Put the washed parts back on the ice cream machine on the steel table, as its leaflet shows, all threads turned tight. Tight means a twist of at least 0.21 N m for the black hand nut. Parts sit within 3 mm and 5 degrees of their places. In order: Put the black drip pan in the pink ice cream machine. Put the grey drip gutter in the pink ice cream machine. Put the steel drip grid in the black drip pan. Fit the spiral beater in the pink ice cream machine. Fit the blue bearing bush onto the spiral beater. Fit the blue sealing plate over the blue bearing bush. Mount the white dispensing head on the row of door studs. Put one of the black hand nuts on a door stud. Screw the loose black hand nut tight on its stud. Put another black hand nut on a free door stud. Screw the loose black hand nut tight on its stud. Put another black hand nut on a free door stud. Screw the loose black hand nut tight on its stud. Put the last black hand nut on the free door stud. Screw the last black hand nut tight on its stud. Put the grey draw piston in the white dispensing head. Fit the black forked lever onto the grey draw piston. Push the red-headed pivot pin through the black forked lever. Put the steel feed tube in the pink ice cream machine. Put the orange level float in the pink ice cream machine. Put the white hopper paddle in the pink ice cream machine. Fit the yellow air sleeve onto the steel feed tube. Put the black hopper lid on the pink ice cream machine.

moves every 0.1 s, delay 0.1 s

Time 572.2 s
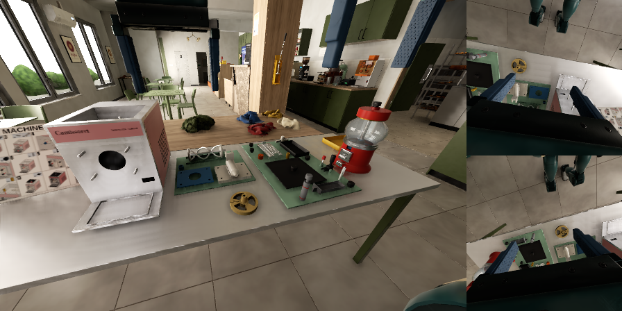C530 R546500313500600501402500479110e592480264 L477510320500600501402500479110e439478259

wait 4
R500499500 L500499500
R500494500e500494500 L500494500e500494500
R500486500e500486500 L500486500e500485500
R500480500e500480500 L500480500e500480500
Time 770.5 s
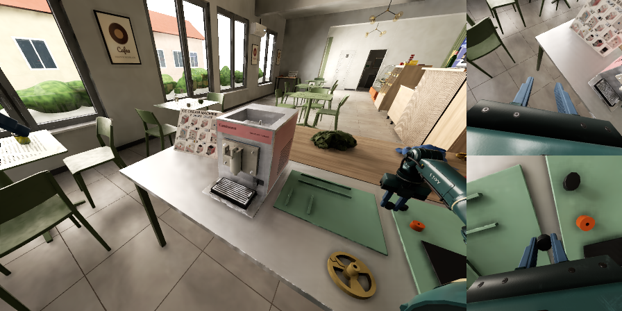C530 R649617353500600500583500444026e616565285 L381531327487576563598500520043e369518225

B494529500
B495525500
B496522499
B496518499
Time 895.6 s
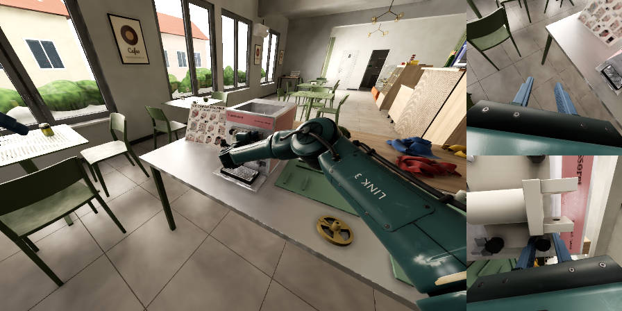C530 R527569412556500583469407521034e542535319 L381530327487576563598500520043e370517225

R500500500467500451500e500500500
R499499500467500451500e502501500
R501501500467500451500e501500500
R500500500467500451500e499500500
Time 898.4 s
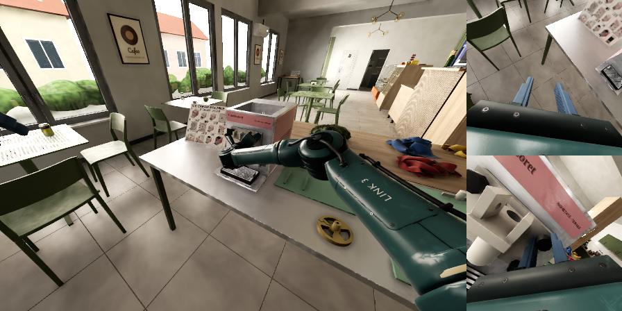C530 R527569412557499582565438455027e547541320 L381530327487577563598500520043e369517225

R500498500533500549500e499499500
R500498500533500549500e499498500
R500498500533500549500e500500500
R500498500533500549500e499498500
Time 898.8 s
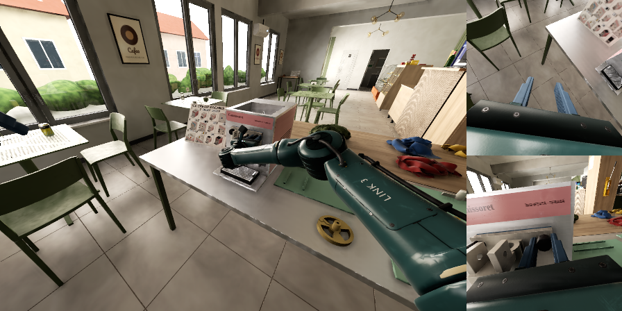C530 R527570412557500582582511443027e547542320 L381530327487576563598500520043e369517225

R500498500533500548500
R500498500531500545500
R500498500519500528500
R500498500507500510500
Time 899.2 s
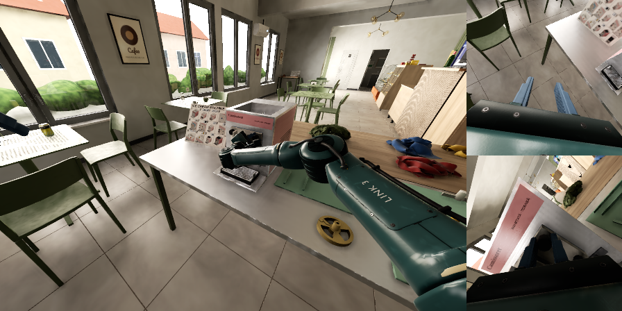C530 R527570412557500582555574462027e548544320 L381530327487576563598500520043e369517225

hold
hold
R500499500486500479510
R500499500472500458507
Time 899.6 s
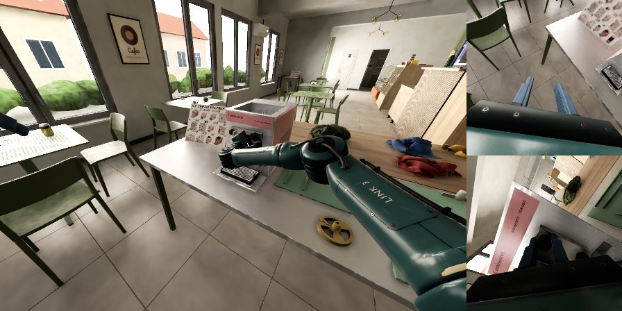C530 R527570412557500582562566457030e548543320 L381530327487576563598500520043e369517225

R500500500467500451500
R500502500467500452500
R500502500467500452500
R500501499467500452500
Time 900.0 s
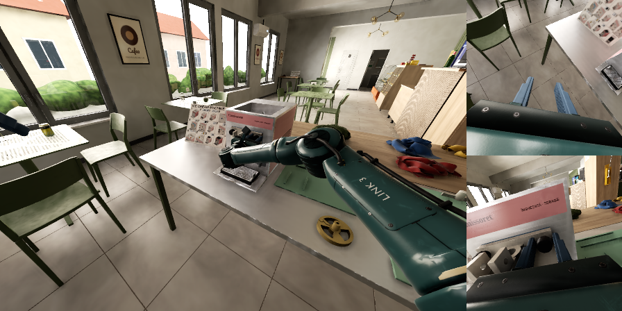C530 R527570413557500582581482444034e545539320 L381530327487576563598500520043e369518225

R500500499467500452500
R500500500466500452500
R500500500466500452500
R500500500467500451500e498500500
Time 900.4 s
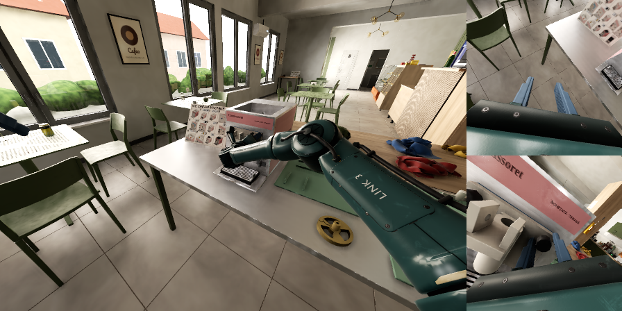C530 R527570412557501582540412473034e542534319 L381530327487576563598500520043e369518225

R500501500467500452500
R501501500467500452500e500500500
R499499500467499451500e504501500
R501500500466500451500
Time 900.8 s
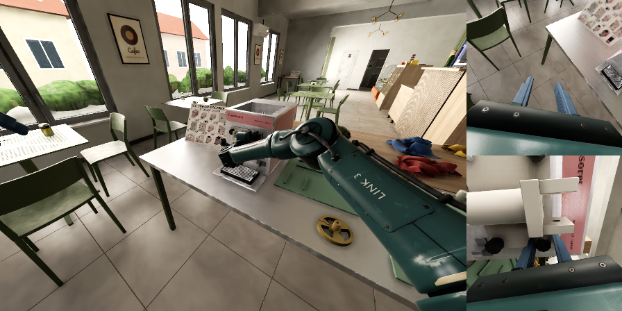C530 R527569412557501582469407522034e542535319 L381530327487576563598500520043e370517225

R500500500467500452500e499500500
R499499500467500452500e502504501
R501501500467500451500
R500500500467499451500e498500501
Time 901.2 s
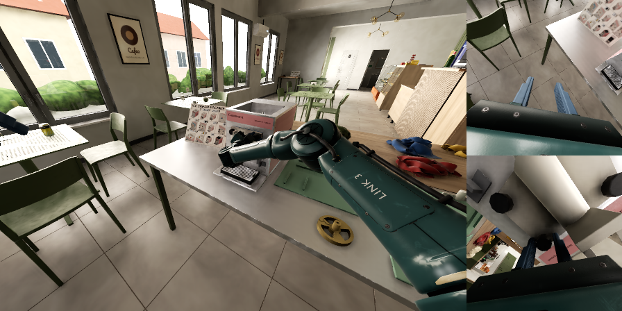C530 R527569412557500582419483556034e541535319 L381530327487576563598500520043e369517225

R499499500467500452500e500501500
R501500500467500452500e501500500
R500500500467500452500e501501500
R500500500467500451500
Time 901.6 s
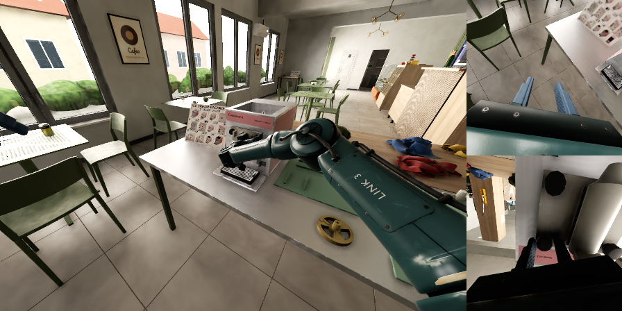C530 R527569412557500582438565543034e542535319 L381530327487576563598500520043e370517225

R500500500467500451500e500501500
R499499500467500451500
R501501500467500451500
R500499500471500458466
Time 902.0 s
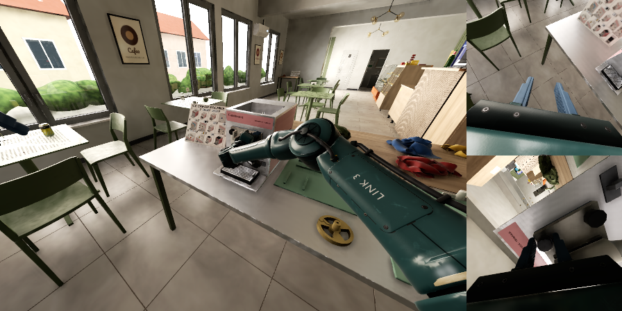C530 R527569412557500582494600505034e540534319 L381530327487576563598500520043e369517225

R500500500493500491500
R500500500518500526500
R500499500529500542500
R500499500531500545500
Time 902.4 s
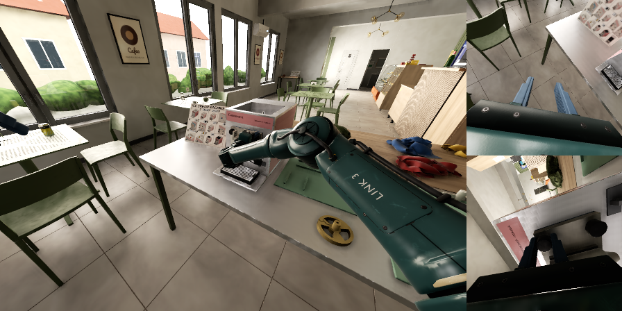C530 R527570412557500582467592523027e541534319 L381530327487576563598500520043e369517225

R500499500531500545500
R500498500531500545500
R500498500531501545500
R500498500531501545500
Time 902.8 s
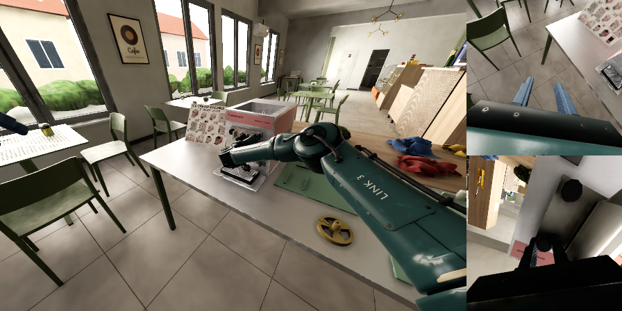C530 R527570412557501582425542552027e544538320 L381530327487576563598500520043e369517225

R500498500531501545500
R500498500531501545500
R500498500531501544500e502504500
R500498500531501545500e498499500
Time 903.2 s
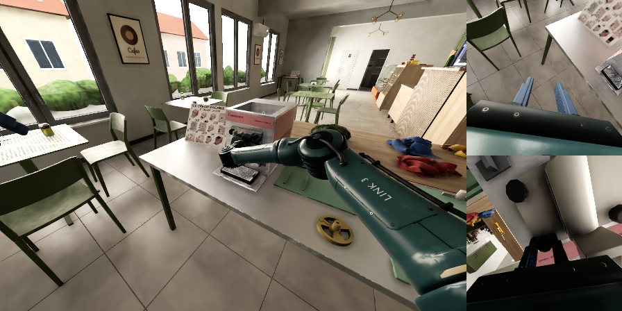C530 R527570412557501582424462553027e547541320 L381530327487576563598500520043e369517225

R500498499531501545500e500500500
R500498499530501545500e502501500
R500498499531501545500e499500500
R500498499528501542500
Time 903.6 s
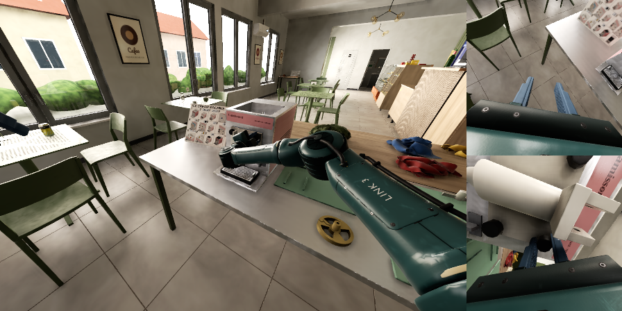C530 R527570412556501583472406520027e547541320 L381530327487577563598500520043e369517225

R500499499518501526500
R500499499506500509500
hold
hold
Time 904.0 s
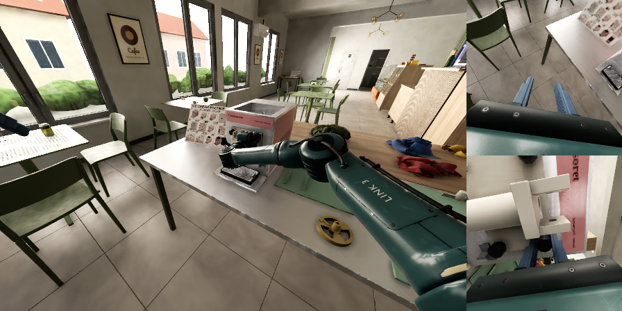C530 R527570413557501582495400504027e548543320 L381531327487576563598500520043e369518225

R500499499506500509500e498494499
R500499499513500519500
R500499499515500523500e498498501
R500499499515500522500e498496500
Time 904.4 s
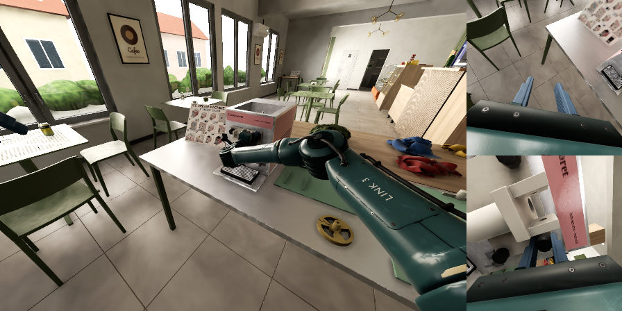C530 R527570413556501583518402489027e547541320 L381530327487576563598500520043e370517225

R500499499515500522500
R500499499515501523500
R500499499516501523500e498501500
R500500500496500493500e499498499
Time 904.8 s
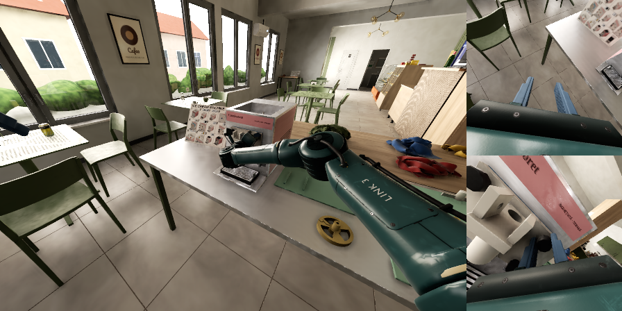C530 R527570413557501583548418468027e547541320 L381530327487576563598500520043e369517225

hold
R501500499495500493500
hold
hold
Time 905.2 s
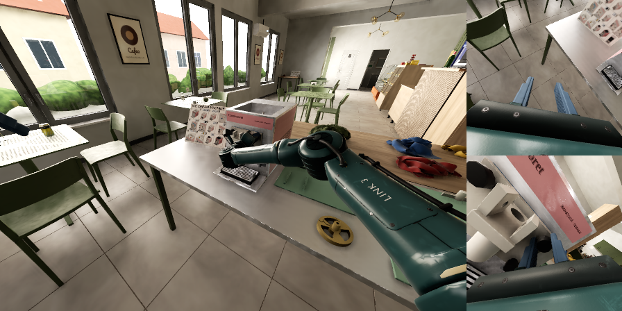C530 R527570413556501583536410476026e547541320 L381531327487576563598500520043e369518225

R501500499505500508500
R501500499511500516500e500499500
R501500499513500520500
R500500499514500521500
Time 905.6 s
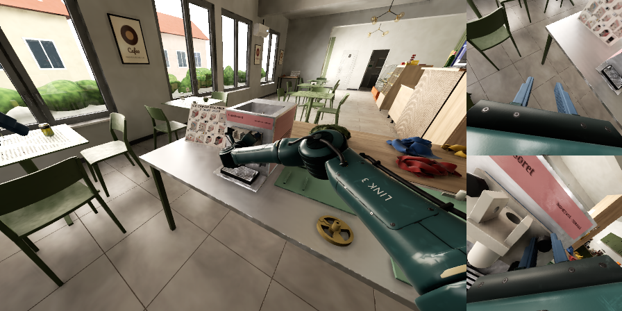C530 R527569413556501583551421466027e548541320 L381530327487576563598500520043e370517225

R500500500514501522500e497499500
R500500500514501521500
R500500500510500515500
R500500499507500510500
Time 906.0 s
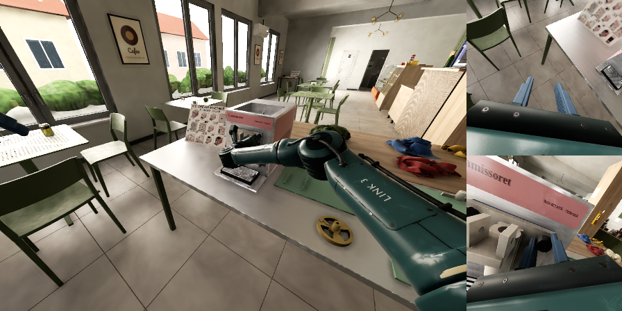C530 R527570413556501583570446453027e547542320 L381531327487576563598500520043e370518225

R500500500505500508500
R500500500505500507500
R500500500505500507500
R500500500504500507500
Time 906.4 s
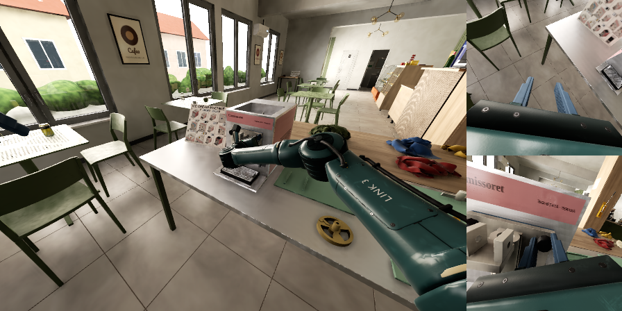C530 R527570413556500583575457449027e548543321 L381531327487576563598500520043e369518225

R500500500503500505500
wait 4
R500501500
hold
R499501499
hold
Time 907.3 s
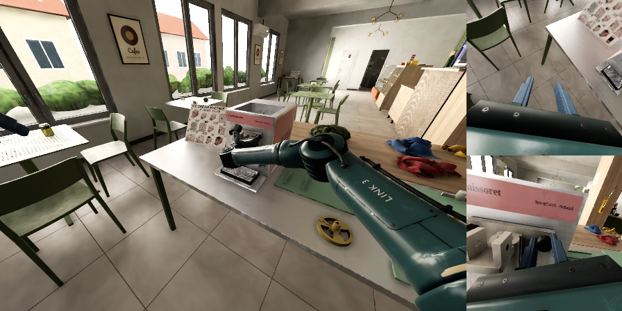C530 R527570413556501583576461448026e548543321 L381531327487576563598500520043e369518225

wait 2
R500501499505500508500e496494500
R500501499509500514500
R499501500507500511500
R499501500503500505500
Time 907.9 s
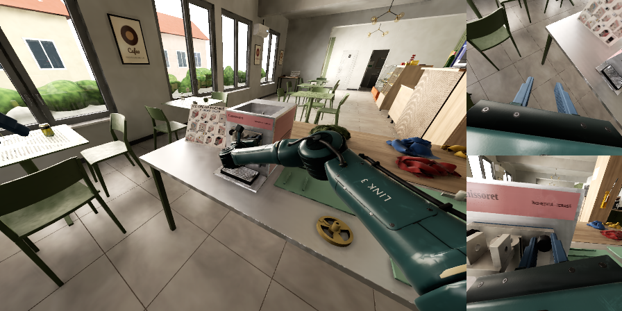C530 R527570413556501583580474446026e547542320 L381531327487576563598500520043e369518225

hold
hold
R500501499
R501501499501500501510
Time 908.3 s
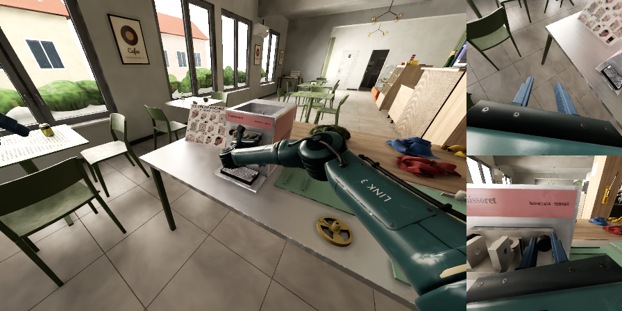C530 R527570413556500583580476445026e547542320 L381531327487576563598500520043e369518225

hold
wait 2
R500499500
hold
hold
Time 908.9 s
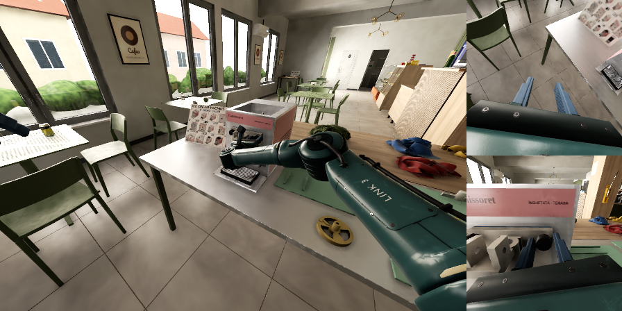C530 R527571412556500583580477445036e548542321 L381531327487576563598500520043e369518225

hold
R494500490
R487500481499500500500
R485500478
R488500478499500500500
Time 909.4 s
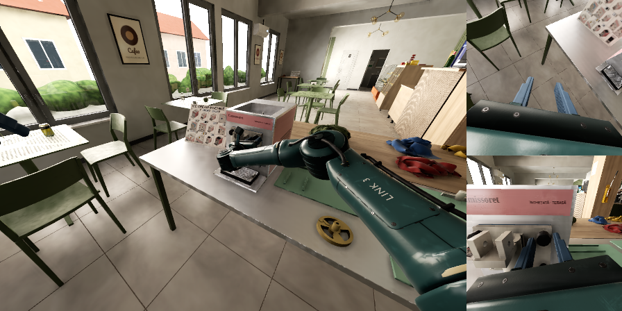C530 R524571407556501583581477446036e548540320 L381531327487576563598500520043e369518225

R499503480496500502500e508490500
R515507482493501505503
R535511483489502509500
R549514483485503513500
